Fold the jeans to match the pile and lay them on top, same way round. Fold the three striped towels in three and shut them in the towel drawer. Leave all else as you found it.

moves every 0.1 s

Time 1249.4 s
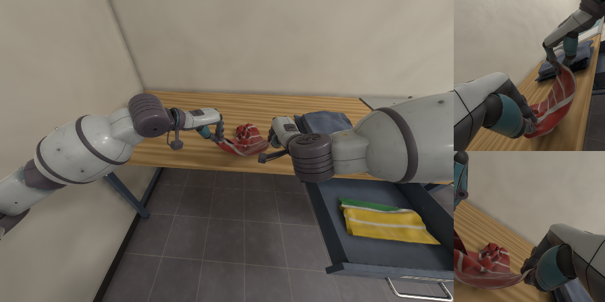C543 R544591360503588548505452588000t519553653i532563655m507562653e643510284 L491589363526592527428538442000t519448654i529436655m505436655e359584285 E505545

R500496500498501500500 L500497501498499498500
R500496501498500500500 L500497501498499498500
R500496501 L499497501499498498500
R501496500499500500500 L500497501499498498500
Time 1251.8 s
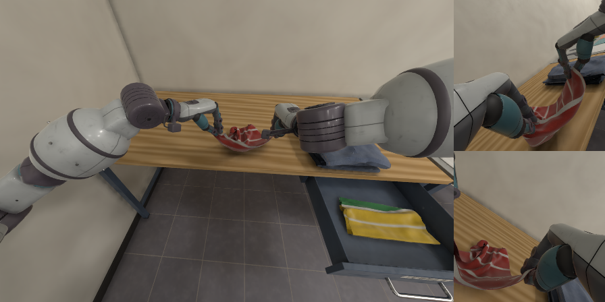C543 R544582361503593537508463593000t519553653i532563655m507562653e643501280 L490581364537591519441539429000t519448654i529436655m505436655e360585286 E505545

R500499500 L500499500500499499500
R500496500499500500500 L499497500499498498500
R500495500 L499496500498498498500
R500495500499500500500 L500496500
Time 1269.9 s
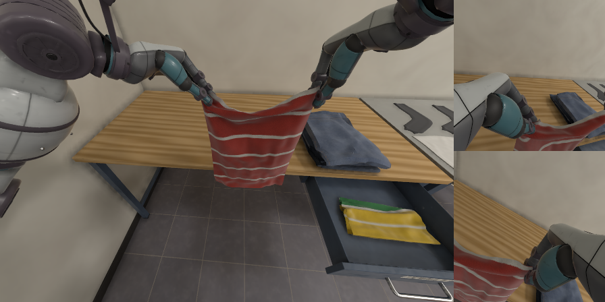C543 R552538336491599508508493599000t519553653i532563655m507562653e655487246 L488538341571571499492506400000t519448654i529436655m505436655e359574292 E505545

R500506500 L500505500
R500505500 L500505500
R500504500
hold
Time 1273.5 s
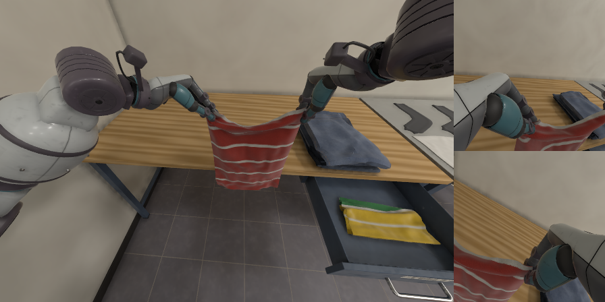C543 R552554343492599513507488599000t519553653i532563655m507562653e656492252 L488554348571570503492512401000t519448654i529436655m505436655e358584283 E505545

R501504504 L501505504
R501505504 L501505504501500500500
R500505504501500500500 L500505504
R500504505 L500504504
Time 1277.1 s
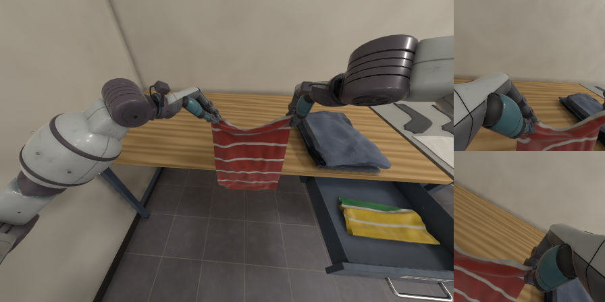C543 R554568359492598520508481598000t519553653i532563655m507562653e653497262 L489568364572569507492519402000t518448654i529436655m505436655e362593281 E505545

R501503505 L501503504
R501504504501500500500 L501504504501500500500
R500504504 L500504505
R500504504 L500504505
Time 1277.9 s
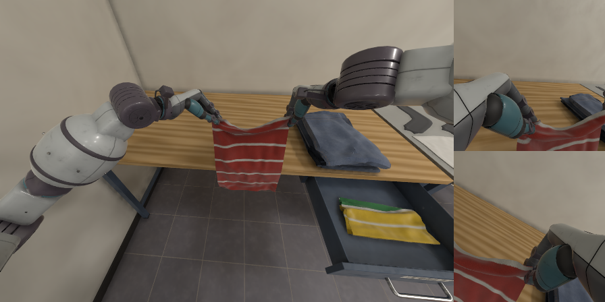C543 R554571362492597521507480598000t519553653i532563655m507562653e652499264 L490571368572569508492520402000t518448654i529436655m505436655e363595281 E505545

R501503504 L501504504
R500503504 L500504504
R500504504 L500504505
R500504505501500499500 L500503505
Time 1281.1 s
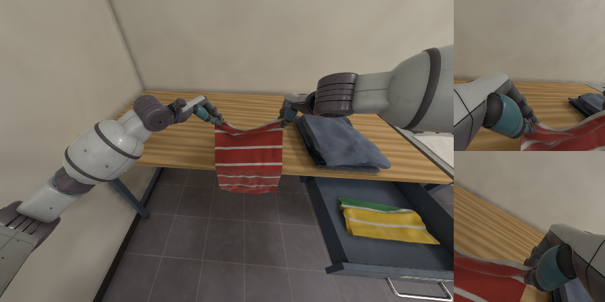C543 R555584378493597524507476597000t519553653i532563655m507562653e648504275 L491584384572569511492523403000t518448654i529436655m505436655e368600283 E505545

R500503504 L500503505
R500503504 L500503505
R501503505 L500503505
R501503505501500500500 L501503505
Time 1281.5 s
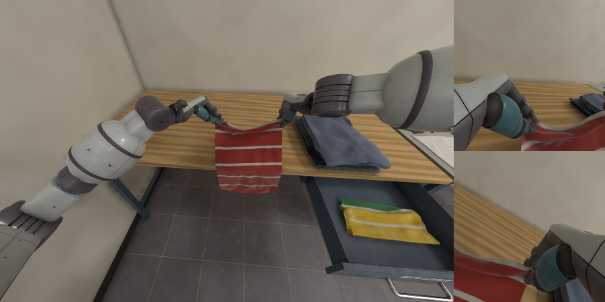C543 R555585380493597524507476597000t519553653i532563655m507562653e647504276 L491585386572569511492524403000t518448654i529436655m505436655e369600284 E505545

R501503505 L501503504
hold
L500501501
hold
R500500500
hold
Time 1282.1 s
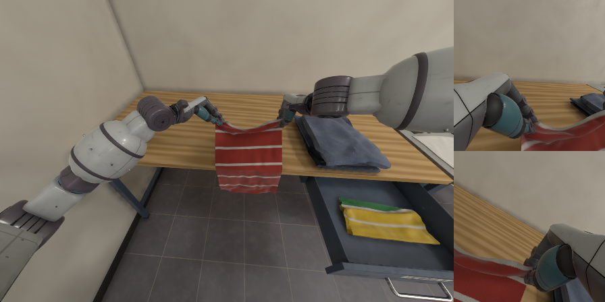C543 R556586381493597525507476597000t519553653i532563655m507562653e647505276 L491586387572569511492524403000t518448654i529436655m505436655e370601284 E505545

R500501501 L500501501
R500502503 L500502503
R500503505 L500503505501500500500
R500503506 L501503505
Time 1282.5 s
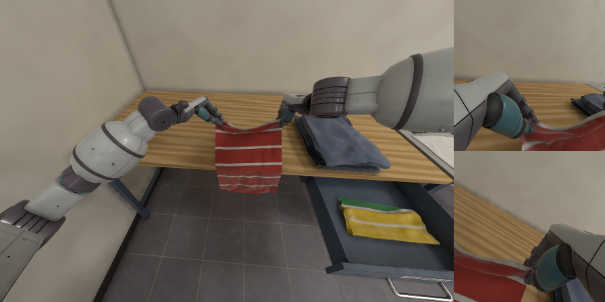C543 R556586383493597525507476597000t519553653i532563655m507562653e646505277 L491587388572569511492524403000t518448654i529436655m505436655e370601285 E505545

R500503505 L501504505
R501503505 L500503505
R501503505 L500503505
R500503505501500500500 L500503505
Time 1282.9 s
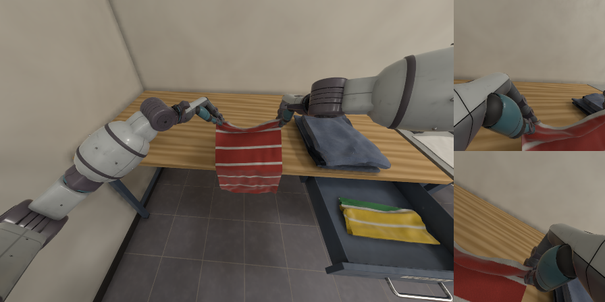C543 R556588385493597525507476597000t519553653i532563655m507562653e646505279 L492588390572569512492524403000t518448654i529436655m505436655e371601285 E505545

R500503505 L500503505
R501503505 L500503505
R501503505 L501503505
R501503505 L501503505
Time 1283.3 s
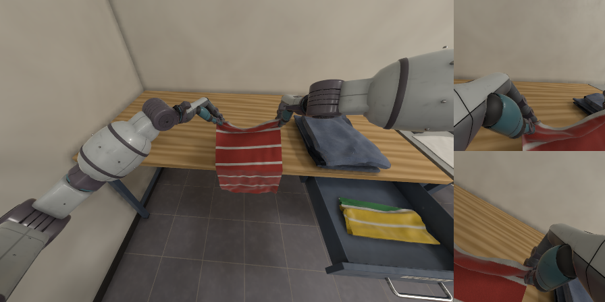C543 R556589387493596526507475597000t519553653i532563655m507562653e645506280 L492589392572569512492524403000t518448654i529436655m505436655e372602286 E505545

R500503505 L500503505501500500500
R500503505 L500503505
R500503505501500500500 L500503505
R501502505 L501502505
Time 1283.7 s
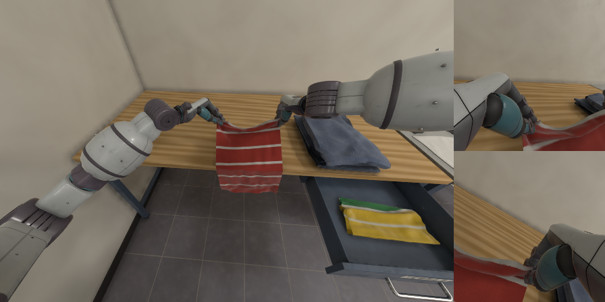C543 R556590389493596526507474596000t519553653i532563655m507562653e644507281 L492591395572569512492525404000t518448654i529436655m505436655e373602287 E505545

R501502505 L501502505
R500503505 L500502505
R500503505 L500502505
R500503505 L500502505
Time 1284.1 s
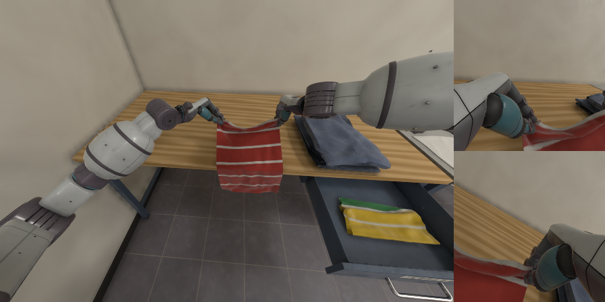C543 R556591392493596526507474596000t519553653i532563655m507562653e643507282 L492592397572568512492525404000t518448654i529436655m505436655e374602287 E505545

R501502505 L500503505501500499500
R501502505501500500500 L500503506
R501502505 L501503506
R500502505 L501501505
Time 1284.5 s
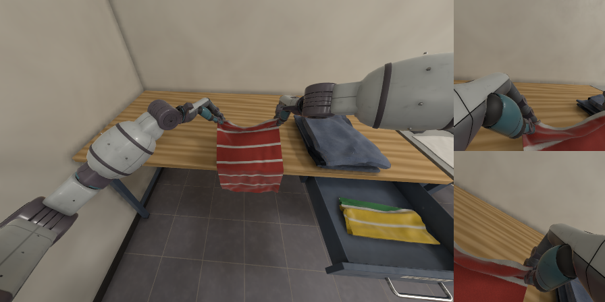C543 R557592393493596527507474596000t519553653i532563655m507562653e643508284 L492593399572568513492526404000t518448654i529436655m505436655e375603288 E505545

R500502505 L501502505
R500502505 L500502505
R501502506 L500503505
R501502506 L500502505
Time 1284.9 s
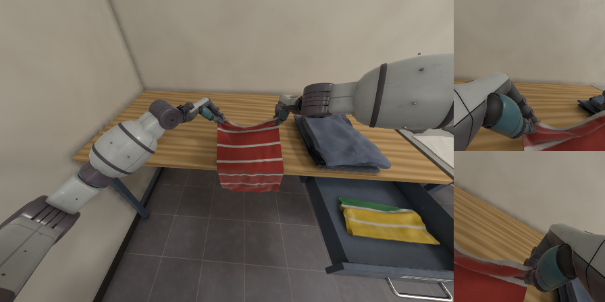C543 R557593396493596527507474596000t519553653i532563655m507562653e642508285 L492594401572568513492526404000t518448654i529436655m505436655e376603289 E505545

R500502505 L501502505
R500502505501500500500 L501502505501500500500
R500502505 L500502505
R501502505 L500502505e500498503
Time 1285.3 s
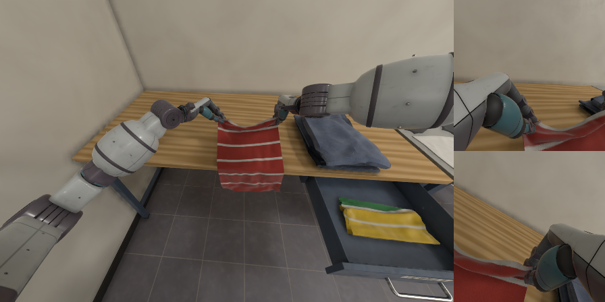C543 R557594398493596528507473596000t519553653i532563655m507562653e641509286 L493594403572568513492527404000t518448654i529436655m505436655e378603290 E505545

R501501505 L500502506
R501501505 L500502506
R500501505 L500500505
R500502505 L500501505
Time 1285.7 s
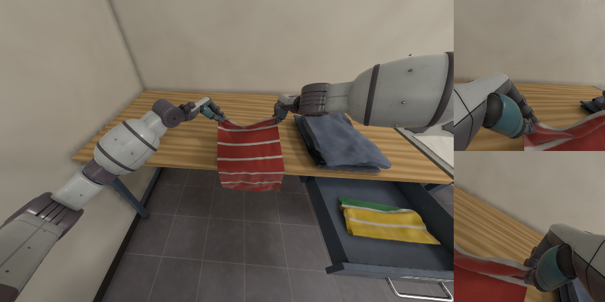C543 R557595400493596528507473596000t519553653i532563655m507562653e640509287 L493595406572568513492527404000t518448654i529436655m505436655e378602291 E505545

R501502506 L500501505
R501501506 L501502505
R500501505501500500500 L501502505
R500501505 L501502505
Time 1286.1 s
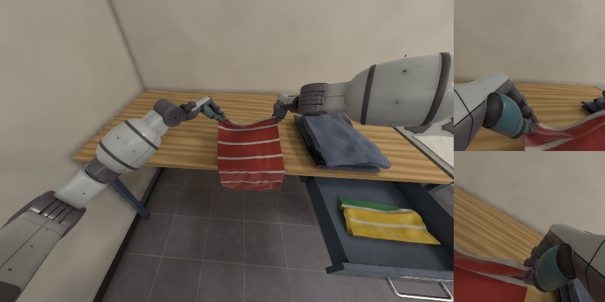C543 R557595402493596528507472596000t519553653i532563655m507562653e639509288 L493595408572568513492527404000t518448654i529436655m505436655e379602292 E505545

R500502505 L500502506
R500502505 L500502506501500500500
R500502506 L501501505
R501501506 L501501505
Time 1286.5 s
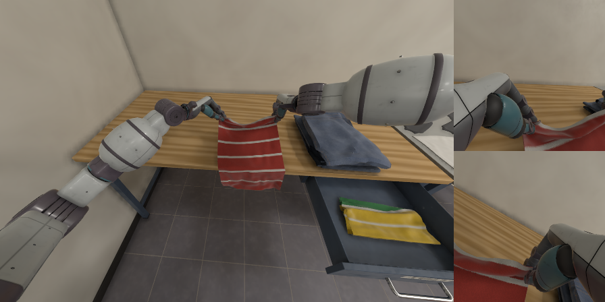C543 R557596405493596528507472596000t519553653i532563655m507562653e638510290 L493596410572568513492528404000t518448654i529436655m505436655e380602293 E505545

R501501505 L500501505
R501502505 L500502506
R501502505 L500501506
R501501506 L501501506
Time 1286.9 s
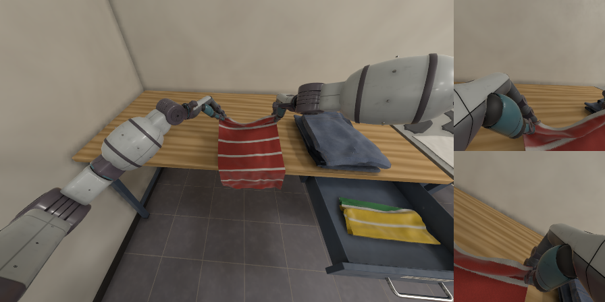C543 R558597407493596528507472596000t519553653i532563655m507562653e637510291 L493597413572568513492528404000t518448654i529436655m505436655e382602295 E505545

R500501506 L500501505
R500501505 L500502505
R500501505501500500500 L500501505
R500501506 L501501506
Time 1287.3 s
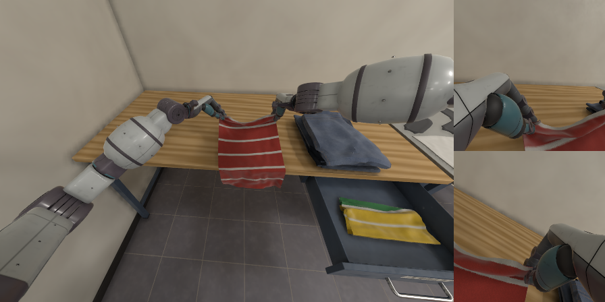C543 R558597410493596529507472596000t519553653i532563655m507562653e636511292 L493597415573568514492528404000t518448654i529436655m505436655e383602296 E505545

R500501504
R500501502 L500501502
L500500500501499500500
L500500500
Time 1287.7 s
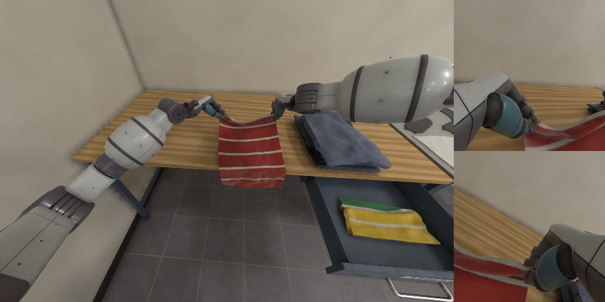C543 R558598411493595529507471596000t519553653i532563655m507562653e636511293 L494598416572568514493528404000t518448654i529436655m505436655e383602296 E505545

hold
hold
R501500502 L500501502
R501501505 L500501505
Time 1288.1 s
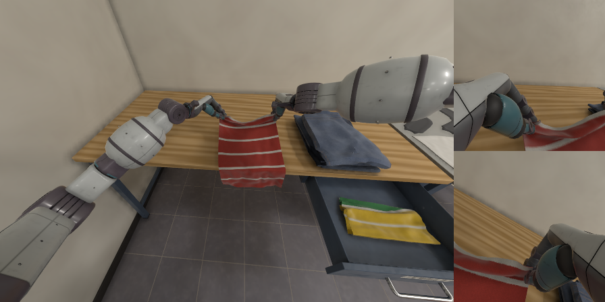C543 R558597411493595529507471596000t519553653i532563655m507562653e635511293 L493598416572568515493528404000t518448654i529436655m505436655e384602296 E505545

R500501506 L501501506
R500502506 L501501506
R501501506 L500501506
R501501505 L500501506
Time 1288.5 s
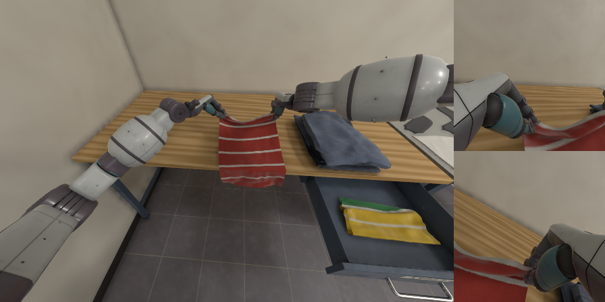C543 R558598414493595529507471596000t519553653i532563655m507562653e634511294 L494598419572568515493528404000t518448654i529436655m505436655e385602297 E505545

R500501505 L500501505
R500502506 L500501505
R500501506e499504502 L500501506
R501501506 L501501506
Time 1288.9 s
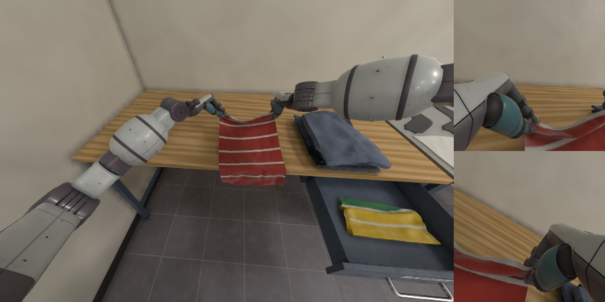C543 R558598416493595529507472596000t519553653i532563655m507562653e633512295 L494599421572568515493528404000t518448654i529436655m505436655e386601299 E505545

R501501505 L501501506
R501501506501500500500 L501501505
R501501506 L500502505
R501501506 L500502506e501496503
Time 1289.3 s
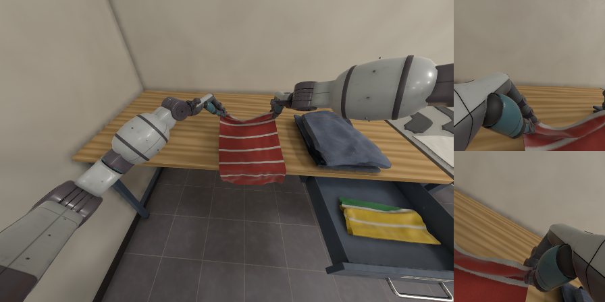C543 R559599418493595530507471595000t519553653i532563655m507562653e632513296 L494599424572567515493528404000t518448654i529436655m505436655e388601300 E505545

R500501505 L500501506501500500500
R500501505 L500501506
R500501506 L501501505
R500501506 L501500506
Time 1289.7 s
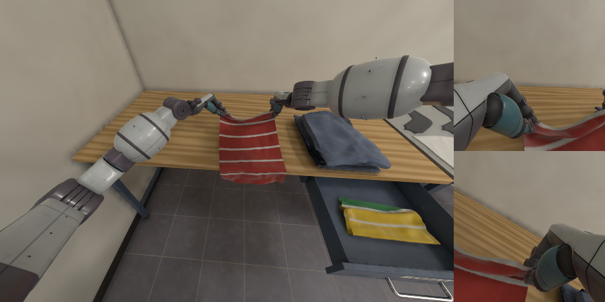C543 R559599421493595530507471595000t519553653i532563655m507562653e631513297 L494600426572567515493529405000t518448654i529436655m505436655e389600301 E505545

R500502506 L500501506
R501501506 L500501506
R501501506 L500501506
R501501505 L501501506
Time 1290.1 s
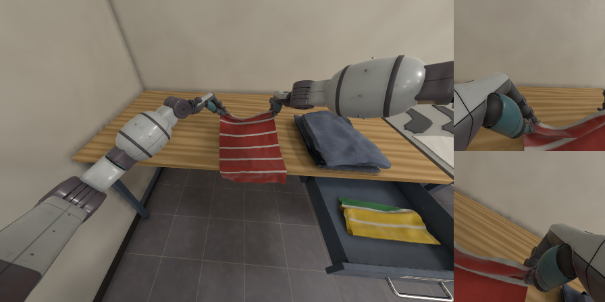C543 R559600423493595530507471595000t519553653i532563655m507562653e629513299 L494600429572567515493529405000t518448654i529436655m505436655e390600303 E505545

R501501505501500500500 L501501505
R501500506 L501501505
R500501506 L500501506
R500501506 L500500506
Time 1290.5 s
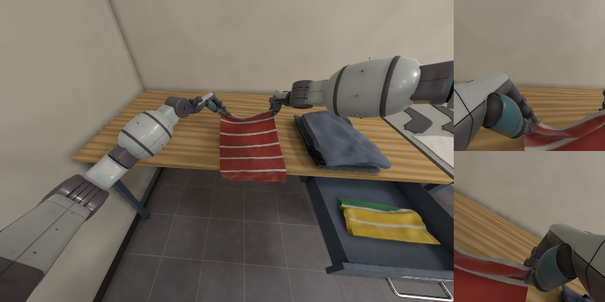C543 R559600426493595530507470595000t519553653i532563655m507562653e628514300 L495601431572567515493529405000t518448654i529436655m505436655e392599304 E505545

R500501506 L500500506
R500500506 L500501506
R501500506 L500501506
R501500506 L501501506501500500500
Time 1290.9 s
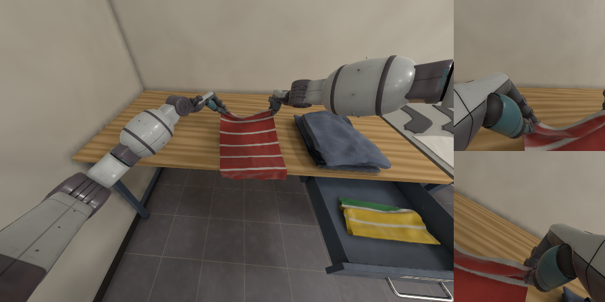C543 R559601428493595530507470595000t519553653i532563655m507562653e627514301 L495601434572567515493529405000t518448654i529436655m505436655e393599306 E505545

R501501506 L501501506
R500501506 L501501506
R500500506 L500500506
R500500506 L501500506
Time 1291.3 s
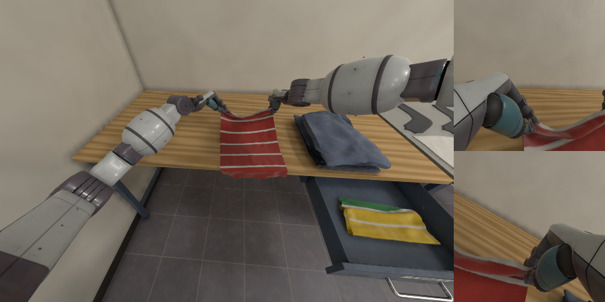C543 R559601431493595530507470595000t519553653i532563655m507562653e625514303 L495601436572567515492530405000t518448654i529436655m505436655e395598307 E505545

R501500505501501500500 L500500506
R501500506 L500500506
R501500506 L500501506
R500501506 L501501506
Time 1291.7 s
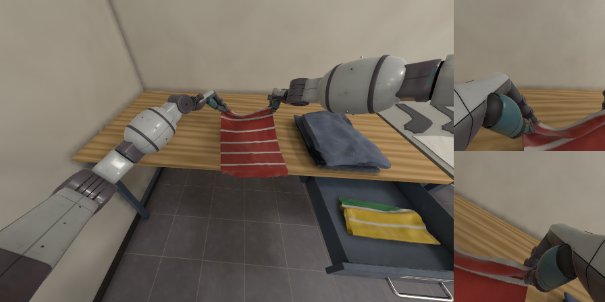C543 R560601433493595531508469595000t519553653i532563655m507562653e624515304 L495601438572567516492530405000t518448654i529436655m505436655e397598308 E505545

R500501506 L501501506
R501500506 L501500506
R501500506 L501500506
R500500506 L500500506
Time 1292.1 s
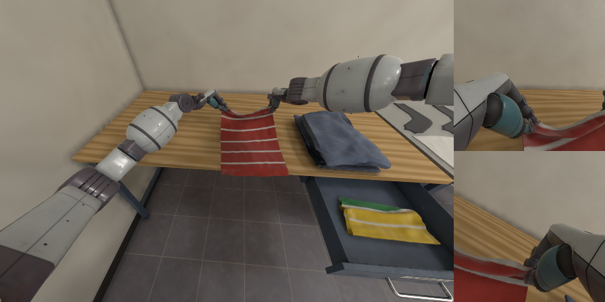C543 R560601436493595531508469595000t519553653i532563655m507562653e622515305 L496602441572567515492530405000t518448654i529436655m505436655e399597310 E505545

R500500505 L500500505
R500500503 L500500503
L500500502
R500500500
